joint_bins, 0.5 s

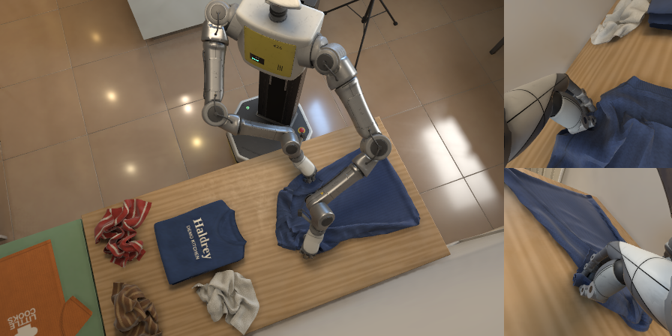R joints 68 -5 -97 87 32 -48 54, 389 333 817, 1 0 -100, 30 95 0, 15, tips 16 34 134, 25 66 135, 6 66 135, -11 65 131. L joints 36 60 -55 84 38 -45 55, 707 458 822, 0 0 -100, -99 -15 0, 8, tips 16 -37 134, 25 -59 135, 7 -62 135, -11 -59 131. Torso joints 772. Base. Camera 993 332 2459, -30 -14 -94, -42 91 0

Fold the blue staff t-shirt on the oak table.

127 127 128 127 127 128 129 6 128 131 128 128 124 128 128 123 128 128 122 128 128 128 128 129 128 128 128 1 129 124 128 128 132 127 128 134 128 128 132 128 128 128 128 128
